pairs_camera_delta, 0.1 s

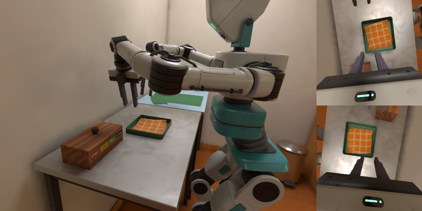R -67 -69 964, -14 99 1, -95 -14 27, 40. L -126 -11 781, 5 81 58, 95 13 -27, 40. Base. Camera 396, 4 -95 -31

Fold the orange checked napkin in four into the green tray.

R: position x=+0 y=-6 z=+2 rotation rx=+0.1 ry=+0.1 rz=-0.2 | L: position x=-1 y=-4 z=-4 rotation rx=-0.2 ry=+0.2 rz=-0.1 | base forward=+0 left=+0 turn_left=+0.0
